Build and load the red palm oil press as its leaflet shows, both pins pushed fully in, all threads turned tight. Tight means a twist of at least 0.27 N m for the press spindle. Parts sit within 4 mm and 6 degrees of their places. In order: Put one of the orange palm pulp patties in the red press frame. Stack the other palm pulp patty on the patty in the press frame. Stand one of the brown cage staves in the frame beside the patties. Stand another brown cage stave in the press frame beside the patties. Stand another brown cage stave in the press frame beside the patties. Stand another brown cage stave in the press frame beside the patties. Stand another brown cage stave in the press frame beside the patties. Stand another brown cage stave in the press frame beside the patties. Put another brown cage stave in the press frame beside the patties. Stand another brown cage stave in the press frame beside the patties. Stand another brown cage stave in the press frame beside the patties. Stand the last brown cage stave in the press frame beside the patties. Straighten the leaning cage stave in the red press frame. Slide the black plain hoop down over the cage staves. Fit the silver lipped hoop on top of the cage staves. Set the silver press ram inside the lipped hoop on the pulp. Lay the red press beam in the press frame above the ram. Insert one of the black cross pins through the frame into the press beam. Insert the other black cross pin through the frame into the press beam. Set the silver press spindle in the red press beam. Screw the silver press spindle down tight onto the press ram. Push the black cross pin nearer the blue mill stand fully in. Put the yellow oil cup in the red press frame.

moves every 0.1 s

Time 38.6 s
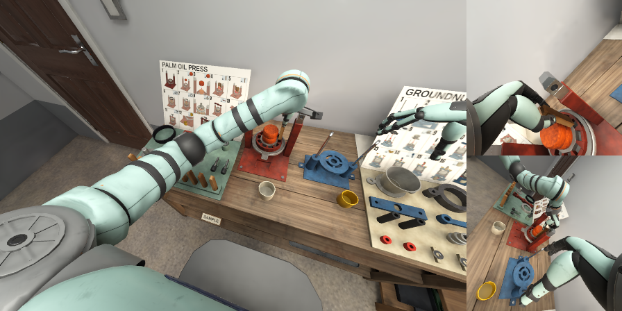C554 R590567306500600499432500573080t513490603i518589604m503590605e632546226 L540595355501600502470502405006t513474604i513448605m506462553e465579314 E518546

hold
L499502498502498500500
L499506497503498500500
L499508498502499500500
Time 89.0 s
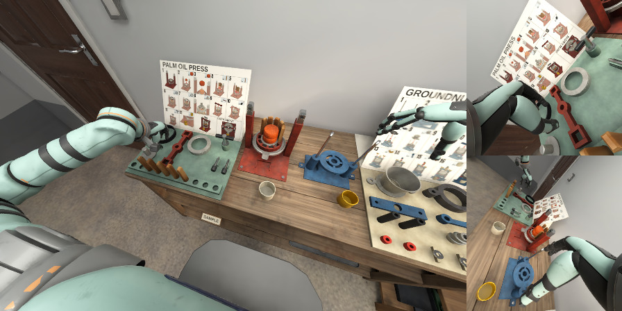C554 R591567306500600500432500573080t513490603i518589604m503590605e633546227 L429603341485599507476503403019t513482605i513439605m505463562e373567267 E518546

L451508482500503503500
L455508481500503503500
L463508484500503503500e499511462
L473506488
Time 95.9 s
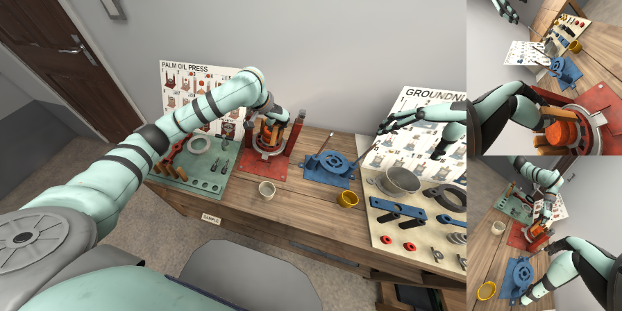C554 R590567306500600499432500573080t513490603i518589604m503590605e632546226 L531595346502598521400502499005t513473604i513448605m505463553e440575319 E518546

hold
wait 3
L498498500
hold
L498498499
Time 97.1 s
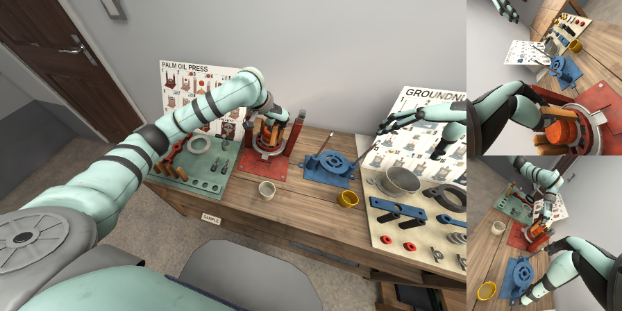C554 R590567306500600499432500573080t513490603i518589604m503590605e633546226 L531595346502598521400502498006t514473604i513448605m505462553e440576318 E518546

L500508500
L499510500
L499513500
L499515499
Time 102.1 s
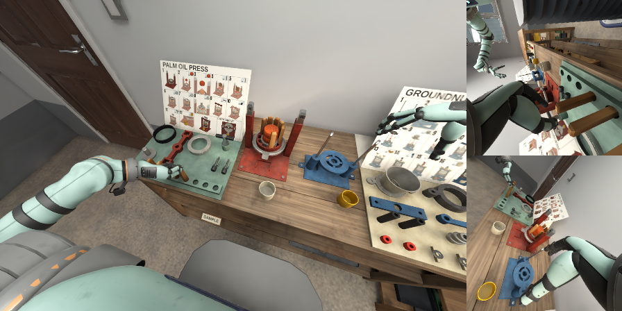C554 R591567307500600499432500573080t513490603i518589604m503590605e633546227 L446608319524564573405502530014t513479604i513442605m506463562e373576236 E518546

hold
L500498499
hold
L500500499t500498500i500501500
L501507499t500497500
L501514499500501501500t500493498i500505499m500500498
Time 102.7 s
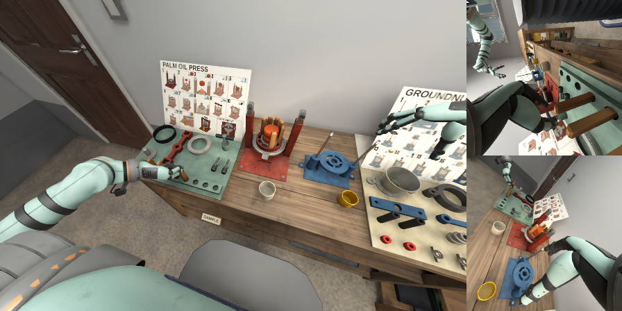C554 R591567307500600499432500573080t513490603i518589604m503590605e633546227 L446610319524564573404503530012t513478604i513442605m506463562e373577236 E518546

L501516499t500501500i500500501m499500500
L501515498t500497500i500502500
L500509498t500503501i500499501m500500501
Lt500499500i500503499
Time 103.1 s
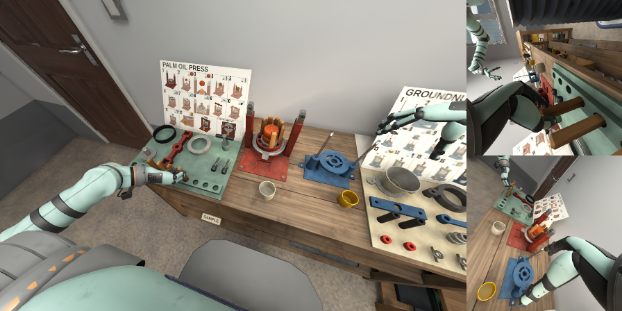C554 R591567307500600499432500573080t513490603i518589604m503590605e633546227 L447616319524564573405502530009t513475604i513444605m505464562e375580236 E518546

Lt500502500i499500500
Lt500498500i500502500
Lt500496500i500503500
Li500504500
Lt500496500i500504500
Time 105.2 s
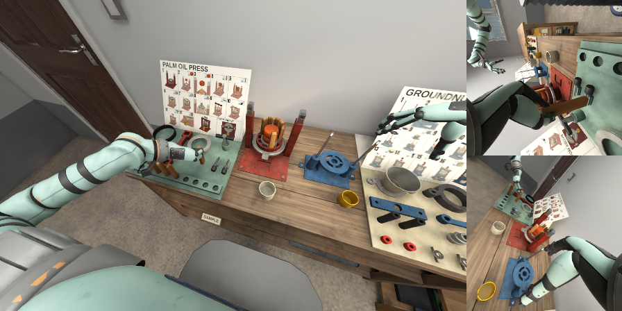C554 R591567307500600499432500573080t513490603i518589604m503590605e633546227 L468602331524565572405501530001t513470604i514450605m506463554e377580266 E518546

L551488511e536525549
L551488511e541523547
L551488511e546520544
L551489511
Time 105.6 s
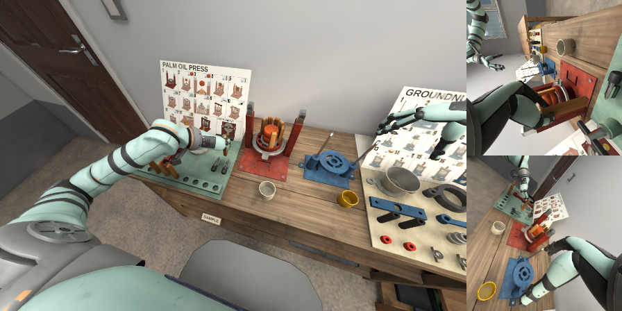C554 R591567306500600499432500573080t513490603i518589604m503590605e633546227 L490598338524565573405501530001t513470604i514450605m506462553e395590287 E518546

L551489512
L549490515
L546493518
L535497523e540503518
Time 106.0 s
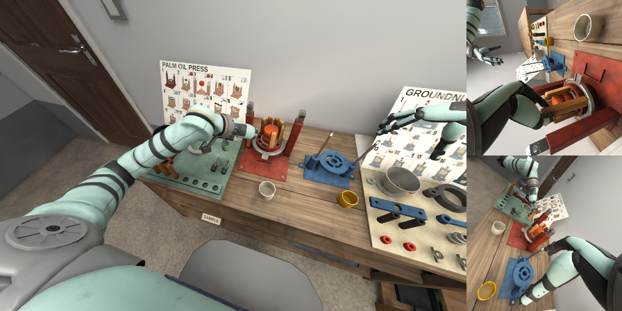C554 R591567306500600499432500573080t513490603i518589604m503590605e633546227 L512594345524565572405501530001t513470604i514450605m506462553e416592302 E518546

L524501527e530501512
L517503527501500499500
L511503524
L505502513
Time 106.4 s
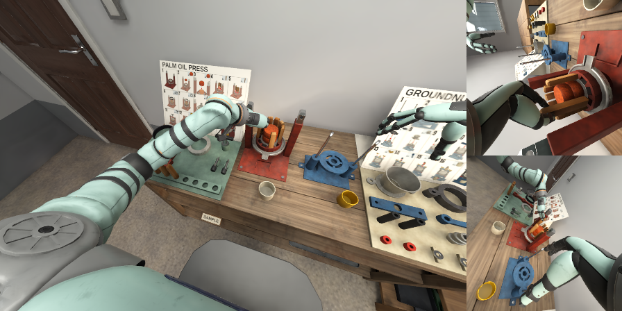C554 R591567306500600499432500573080t513490603i518589604m503590605e633546226 L520596358524564573405502530001t513470604i514450605m506462553e425591307 E518546

L501500503500500500500
Lt502491497i500508497
hold
hold
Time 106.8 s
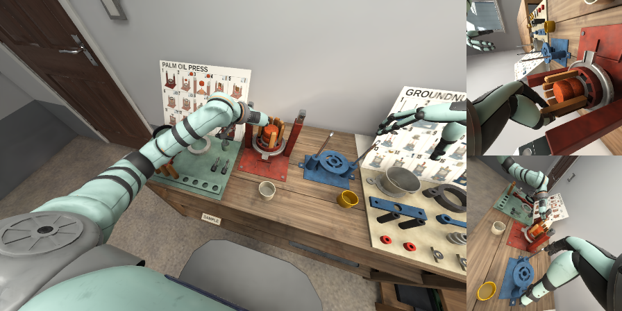C554 R591567306500600499432500573080t513490603i518589604m503590605e633546226 L520596359524564573405502530001t514470604i513450605m506462553e426591307 E518546

L499501501500500497500
L499504502499499495500
L499507501
L499509500500500499500
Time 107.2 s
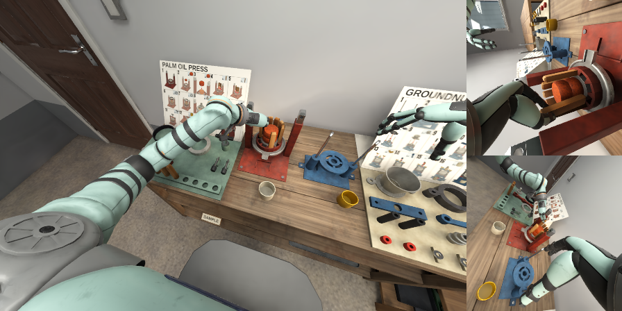C554 R591567306500600499432500573080t513490603i518589604m503590605e633546226 L520598360526564572404506529001t514470604i513450605m506462553e426593306 E518546

L499511499
L499513499
L499509499
L499503499
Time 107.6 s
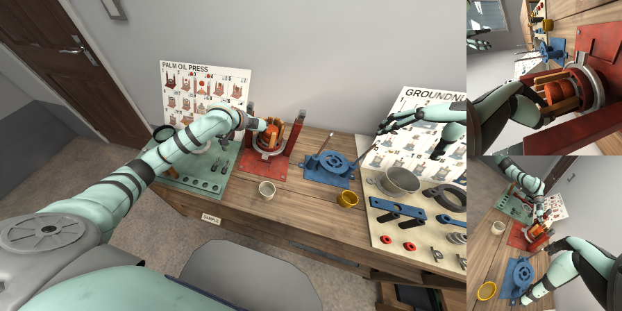C554 R591567306500600499432500573080t513490603i518589604m503590605e633546227 L520603360526564572405506529001t514470604i513450605m506462553e426595304 E518546

hold
hold
Lt501496499i501504499
Lt499500500i500501500
Lt500501500i500499500
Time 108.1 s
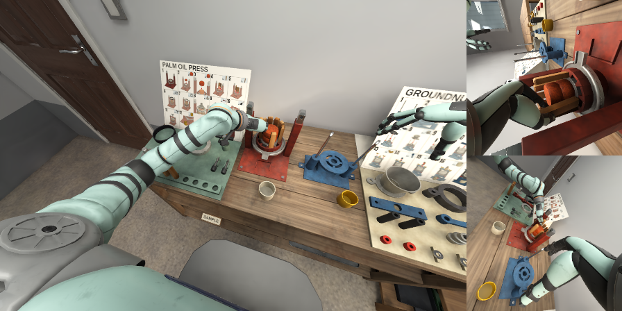C554 R591567306500600499432500573080t513490603i518589604m503590605e633546227 L520603360526564572405506529002t513471604i513449605m506462553e425595304 E518546

Lt500502500i500499500
Lt501502500i500498500
Lt501502500i500497500
hold
Lt500503500m500501503
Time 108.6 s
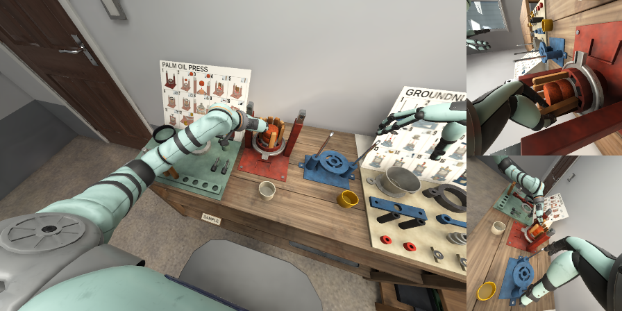C554 R591567306500600499432500573080t513490603i518589604m503590605e633546226 L520603360526564572405506529006t514473604i513446605m506462553e425595304 E518546

Lt499503500m500502504
Lm500501506
L498493495m500500505
L495483488
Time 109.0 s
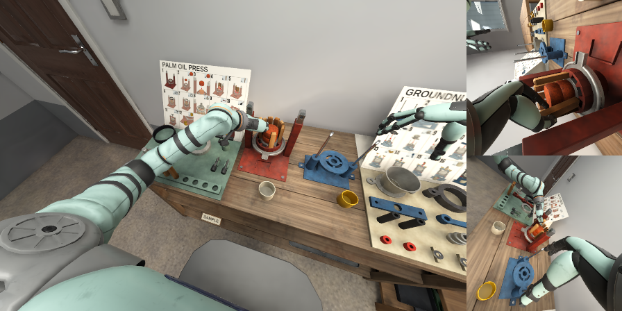C554 R591567306500600499432500573080t513490603i518589604m503590605e632546226 L520602359526564572405506529008t513475604i513445605m506464559e425595304 E518546

L490478483498500500500t500504500i500497500
L486479482495500501500t500504500m500500502
L477485481492501503500
L465491481489501504500e470485498
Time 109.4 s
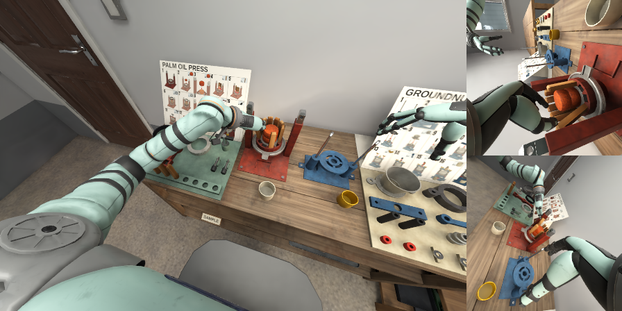C554 R591567306500600499432500573080t513490603i518589604m503590605e633546226 L514595351525569568404506529013t513479604i513443605m506464561e418591305 E518546

L456497482488501505500m500500501e464484493
L453502483488501505500
L452504483487500505500
L451506484487501505500
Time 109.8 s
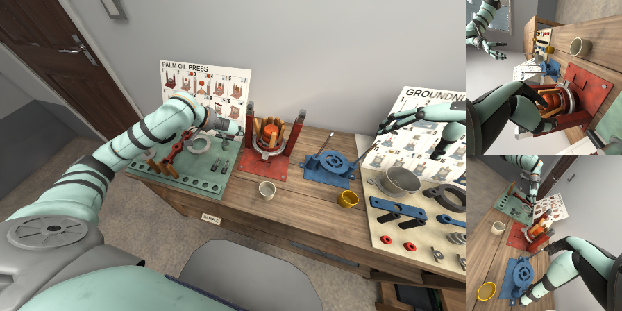C554 R591567306500600499432500573080t513490603i518589604m503590605e633546226 L494595342520582554404505529014t513480604i513442605m506464562e401583299 E518546

L452507485487501505500
L452507486488500505500e468480477
L452507485488501505500e470481475
L452507485487501505500e473479476
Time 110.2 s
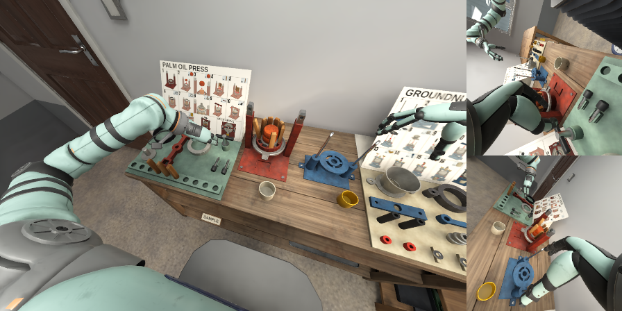C554 R591567306500600500432500573080t513490603i518589604m503590605e633546227 L473599335515591538404504529014t513480604i513442605m506464562e385574288 E518546

L452508486488500505500
L452508486488500505500
L452509485488501505500
L453510485488501505500
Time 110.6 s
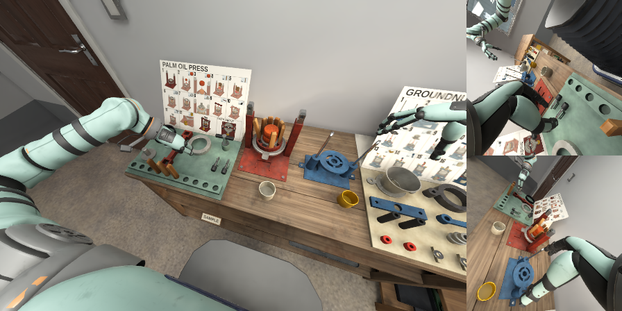C554 R591567306500600499432500573080t513490603i518589604m503590605e633546227 L452604328509597521404503529014t513480604i513442605m506464562e376564276 E518546

L458510486489501504500
L467508488491500504500
L479505492494500503500
L491502497
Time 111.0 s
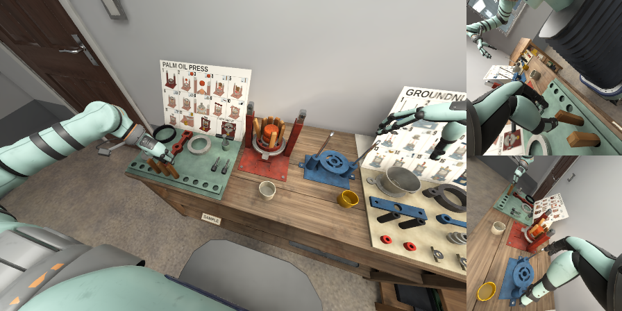C554 R591567307500600499432500573080t513490603i518589604m503590605e633546227 L437608323505599509405502530014t513480604i513442605m506464562e372559270 E518546

hold
L499499499
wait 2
L500498499
hold
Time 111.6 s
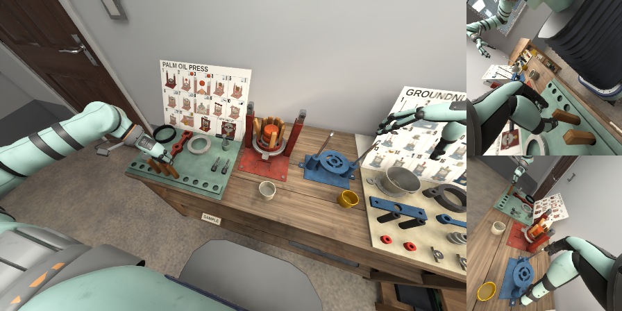C554 R591567306500600499432500573080t513490603i518589604m503590605e633546227 L437608323504600508405502530014t513480604i513442605m506464562e372559270 E518546

hold
L500507498i500501500
L500515498t500495499i500505499m500500499
L500516498t500499500i500501500m499500500
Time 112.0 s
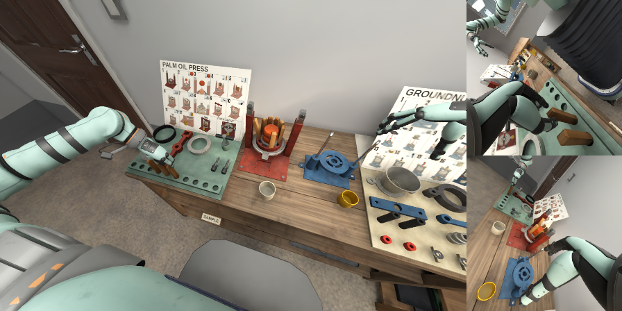C554 R591567306500600499432500573080t513490603i518589604m503590605e633546227 L437613323504600508405502530011t513478604i513445605m506464562e372561270 E518546

L500514498t500498500i500502500
L500508499t500495499i500505499m500500499
Lt500501500i499500500m500500501
Lt500501500i500498500
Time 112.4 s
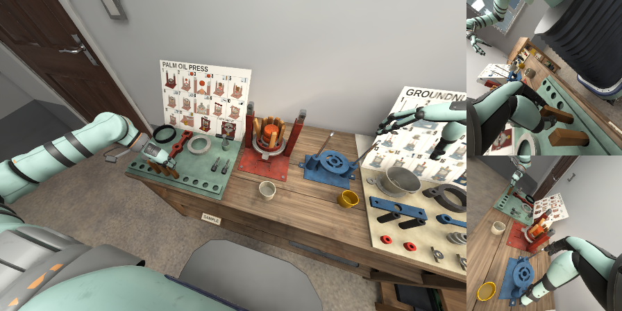C554 R591567306500600499432500573080t513490603i518589604m503590605e633546227 L437616323504600508405502530008t513476604i513447605m505464562e373564269 E518546

Lt500501501i500500501
Lt499498501i500504501
Lt500497501i500504500
Lt500495500i501506500
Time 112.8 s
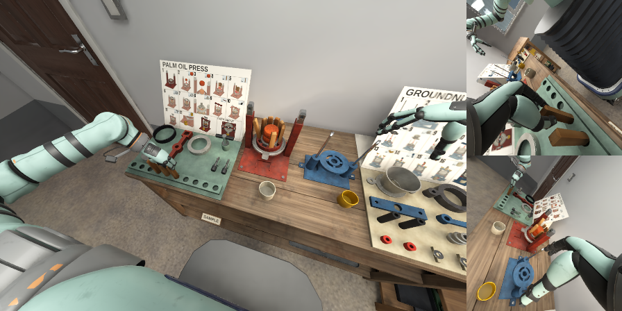C554 R591567306500600499432500573080t513490603i518589604m503590605e633546227 L437616323504600508405502530006t513475605i513449606m505464563e373564269 E518546

Lt500495500i501507500
Lt500495500
Lt500499500i500503499
Lt501495498i501506497m500500499
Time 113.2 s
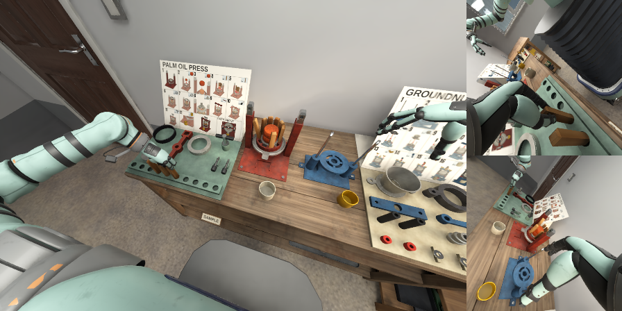C554 R591567306500600499432500573080t513490603i518589604m503590605e633546227 L437616323504600508405502530003t513474605i513452606m505464563e373564269 E518546

Lt501490497i501510496m500500497
Lt501489496
L500497499t501489497i502510497m500500497
L500487498m500500497
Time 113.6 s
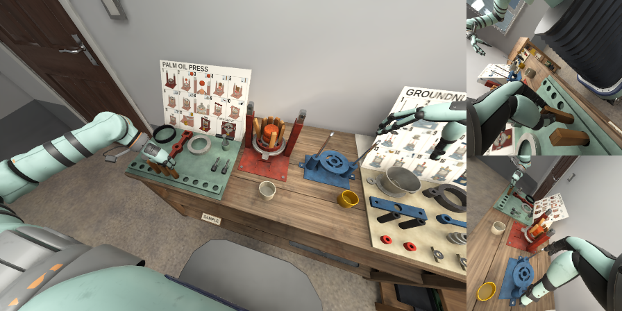C554 R591567306500600499432500573080t513490603i518589604m503590605e633546227 L437616323504600508405502530002t513472604i513452606m505464560e373564269 E518546

L501477499500499500500
L507474501500497500500m500500497
L516475504500494500500
L529477510500491500500
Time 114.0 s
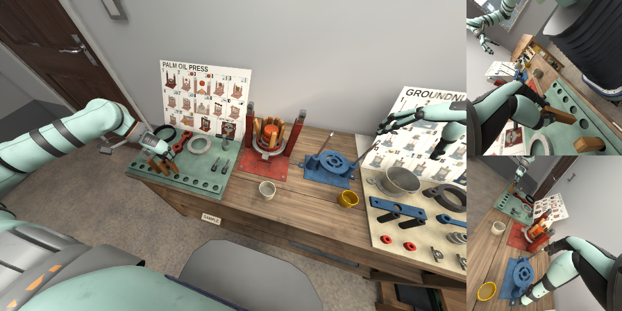C554 R591567307500600499432500573080t513490603i518589604m503590605e633546227 L442604325503600508403501523001t513472604i514452606m505463556e373557272 E518546

L540481514500489500500m500500498
L546484516500488499500e517507533
L548487516500488499500e521513535
L549489516501489499500m500499498e526516537
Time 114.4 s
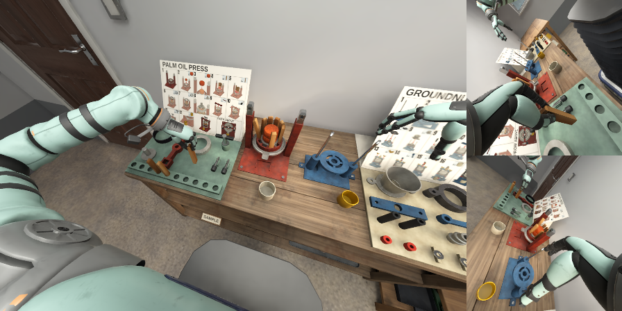C554 R591567306500600499432500573080t513490603i518589604m503590605e633546227 L462599332501600508400501506002t513472604i514452606m505463555e380558286 E518546

L549489516501489499500e530516537
L549489516501489499500e534515536
L549490516501489499500
L550491516501489499500
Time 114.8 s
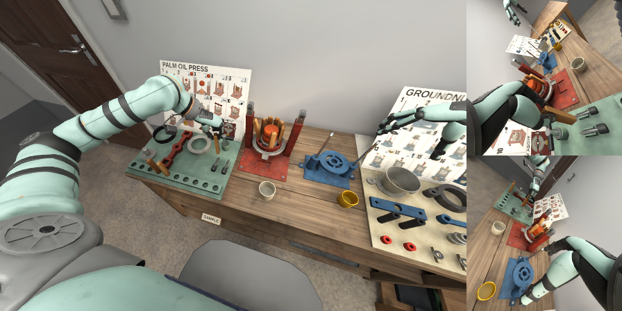C554 R591567306500600499432500573080t513490603i518589604m503590605e633546227 L483595340500600508401501489002t513472604i514452606m505462553e394564302 E518546

L550492516501489499500
L550493517501489499500
L549495516501490499500
L548499515501491500500
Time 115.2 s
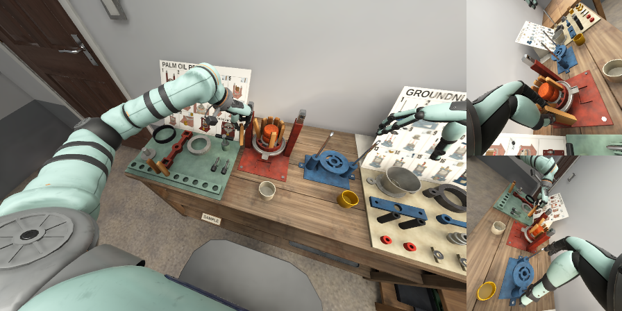C554 R591567306500600499432500573080t513490603i518589604m503590605e633546226 L505593348499600508404501473002t513472604i514452606m505462553e413566315 E518546

L545503514501492500500
L537505511
L528505507
L515503503
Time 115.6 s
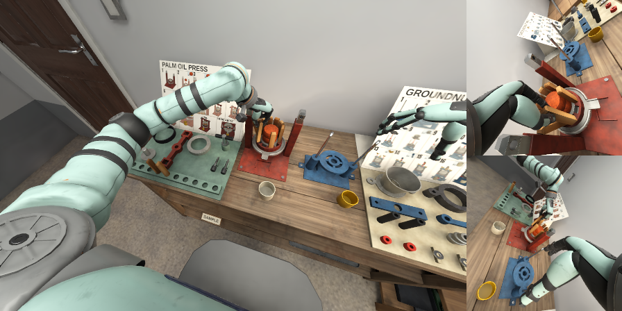C554 R590567306500600499432500573080t513490603i518589604m503590605e632546226 L520595353498600508405501468002t513472604i514452606m505462553e429567320 E518546

L504501500
Lt503491497
hold
hold
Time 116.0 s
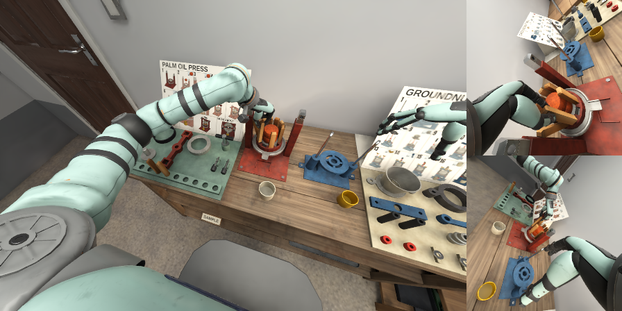C554 R591567306500600499432500573080t513490603i518589604m503590605e633546226 L520596353498600509405501468002t514472604i514452606m505462553e431568320 E518546

hold
L501500502502496498500
L502503504503493497500
L501505502502496498500
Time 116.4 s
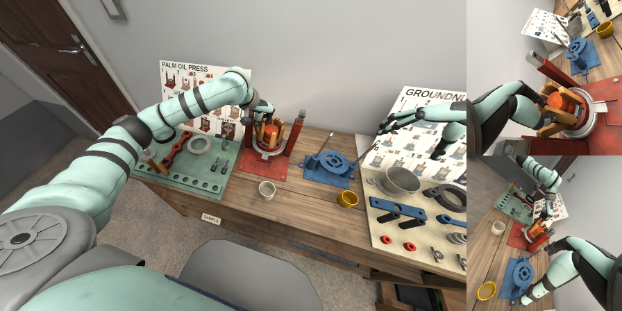C554 R590567306500600499432500573080t513490603i518589604m503590605e633546226 L521597354500599511407504463002t514472604i514452606m505462553e431569320 E518546

L499508499501499499500
L499512499
L499513499t500491497
L499508499
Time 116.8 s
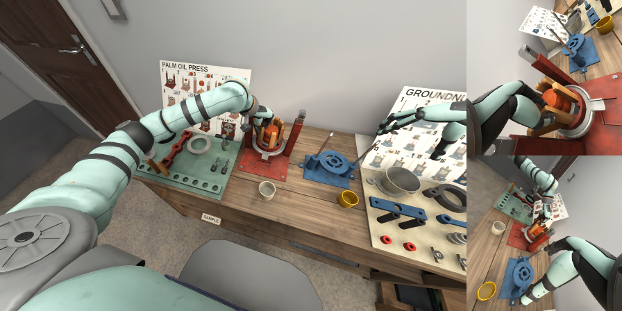C554 R591567306500600499432500573080t513490603i518589604m503590605e633546226 L521602354501599511407505462002t514472604i514452606m505462553e430572318 E518546

L499502499
hold
hold
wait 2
L498498499
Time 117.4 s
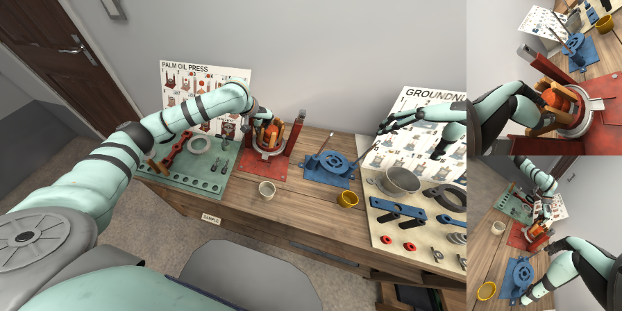C554 R590567306500600499432500573080t513490603i518589604m503590605e633546226 L521603354501599511408505462002t513472604i514452606m505462553e430573318 E518546

hold
hold
hold
L499498500t501495499i500505498
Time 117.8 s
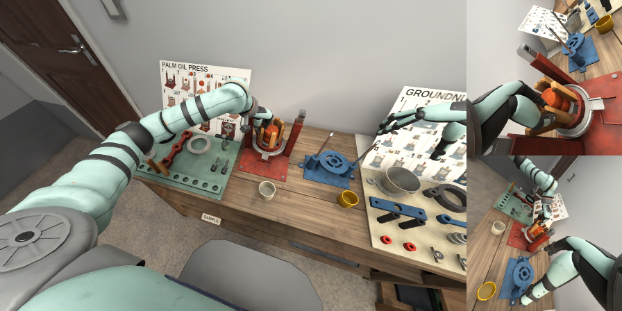C554 R590567306500600499432500573080t513490603i518589604m503590605e633546226 L521603354501599511408505462002t513472604i514452606m505462553e430573318 E518546

Lt501500500i500501500
L499498499t500501500i500499500
Lt500502500i500498500
Lt500502500i500498500
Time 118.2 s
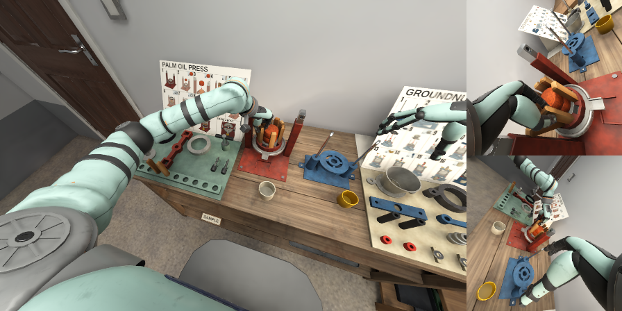C554 R590567306500600499432500573080t513490603i518589604m503590605e633546226 L521603354501599511408505462005t513474604i514451606m505462553e430573318 E518546

Lt500503500i500497500
Lt500505500i499493500m500500502
Lt500503500i499494499m500502504
Lt500501500m500501506
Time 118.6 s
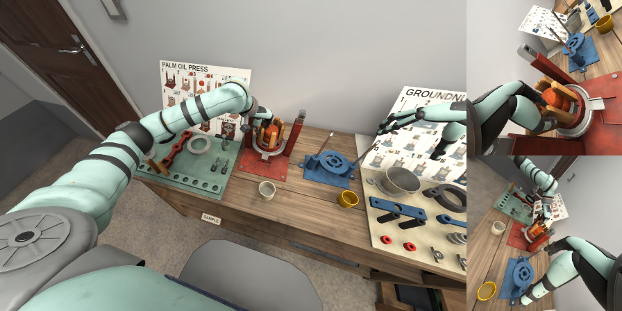C554 R591567306500600499432500573080t513490603i518589604m503590605e633546226 L521603354501599511408505462011t513478604i513445606m505463556e430573318 E518546

Lm500500503
L499491498m500500502
L499478497m500500502
L496473495500501500500t500502500i500498500m500500502
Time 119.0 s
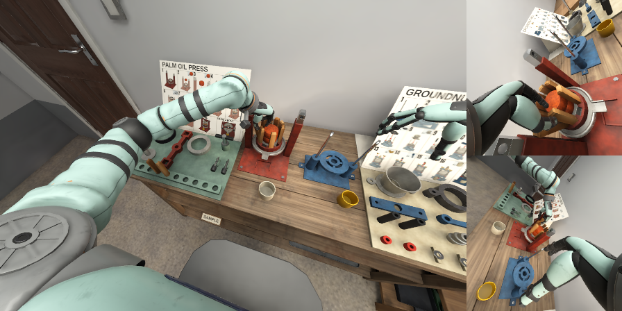C554 R590567306500600499432500573080t513490603i518589604m503590605e633546226 L521597354501599512407505463012t513478604i513443605m505464559e430570319 E518546

L491475494499504500500m500500502e495490502
L480481492499506500500m500500502
L466489489499509501500
L456497487498510501500m500500502
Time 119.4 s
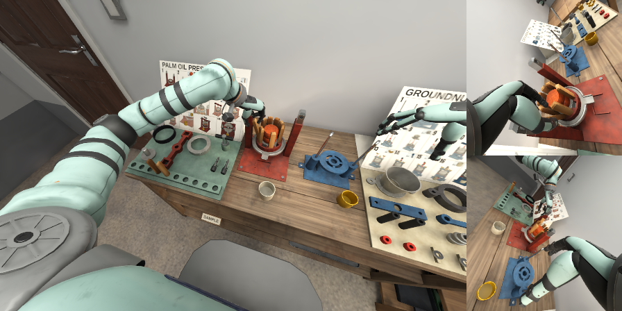C554 R590567306500600499432500573080t513490603i518589604m503590605e632546226 L510590350501599510404504473014t513480604i513441605m505464561e422567318 E518546

L451502487498510500500
L449506486498510501500
L449507486497510501500
L450508486497510501500
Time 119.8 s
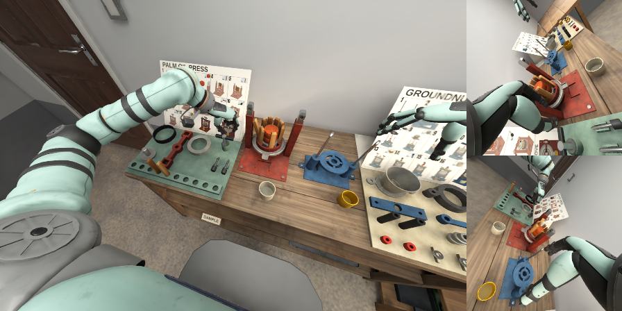C554 R591567306500600499432500573080t513490603i518589604m503590605e633546226 L488593343503600508401503487014t513480604i513441605m505464562e402565309 E518546

L450509486498510501500e465498473
L450509487498510501500e468497472
L450509487498510501500e470492471
L450510486498510501500e473490471
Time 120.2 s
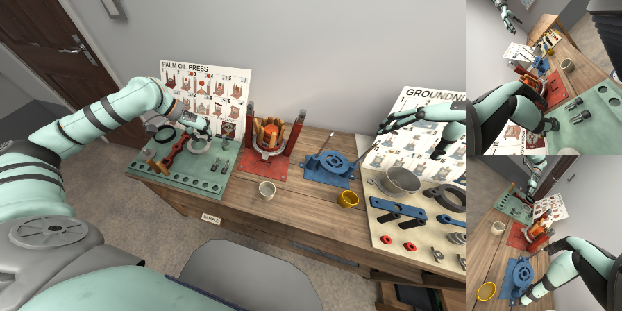C554 R591567306500600499432500573080t513490603i518589604m503590605e633546226 L466598337503600505400503503014t513480604i513441605m505464562e387563295 E518546

L450510486497510501500e476489471
L450510486497510501500e480488473
L450510486498510502500e483488475
L450511486498509502500
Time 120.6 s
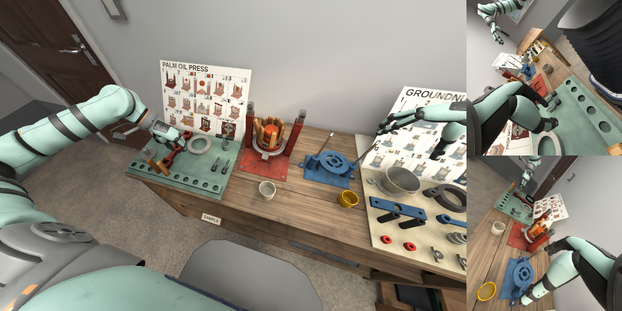C554 R591567306500600499432500573080t513490603i518589604m503590605e633546227 L445602331502600502402502517014t513480604i513441605m505464562e377557282 E518546

L450512486498509501500
L456511487498509501500
L465510489498507501500
L477507493499505501500
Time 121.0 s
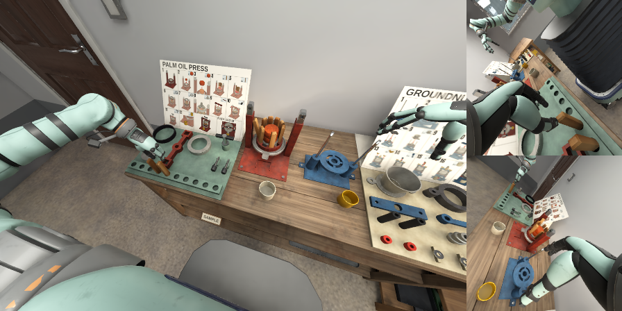C554 R591567306500600499432500573080t513490603i518589604m503590605e633546227 L428607326503600500404503529014t513480604i513441605m505464562e373554273 E518546

L490503496
hold
hold
hold
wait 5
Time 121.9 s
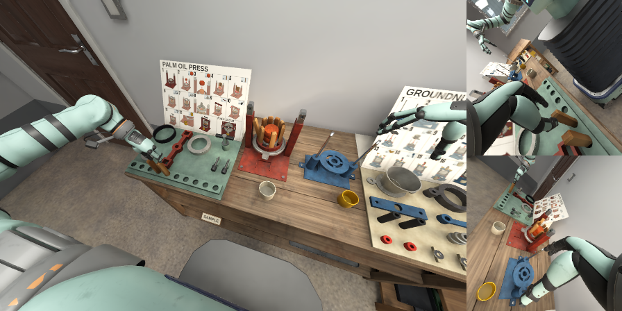C554 R591567306500600499432500573080t513490603i518589604m503590605e633546227 L426608326502600499405502530014t513480604i513441605m505464562e372554272 E518546

L501507498t500499500
L501515498t500494499i500505499m500500499
L500516498500500501500t500498500i500502500m500499500
L500515498t500498500i500502500
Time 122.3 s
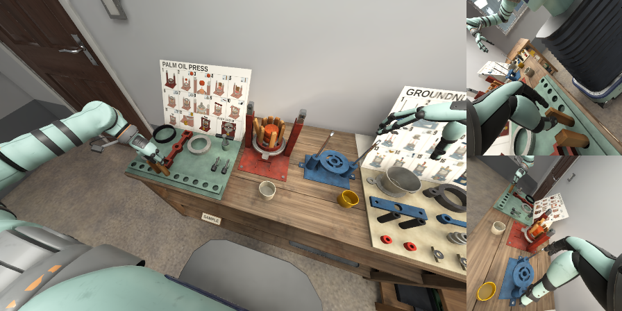C554 R591567306500600499432500573080t513490603i518589604m503590605e633546227 L427613326501600499405501530010t513476604i513444605m505464562e373558272 E518546

L500508499t500495499i500505499m500500499
L500501499t500497500i500503500m500500501
Lt500497500i500503500
Lt500498501i500502501m500500501
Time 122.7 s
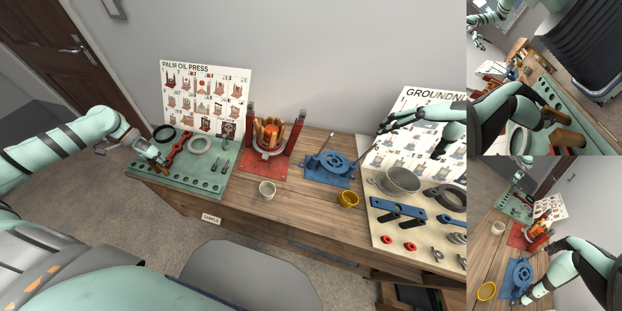C554 R591567306500600499432500573080t513490603i518589604m503590605e633546227 L427616326501600499405501530006t513474604i513447605m505463562e373559272 E518546

Lt500497500i500503500
Lt499496500i500504500
Lt499495500i500505500
Lt499500500i500501500
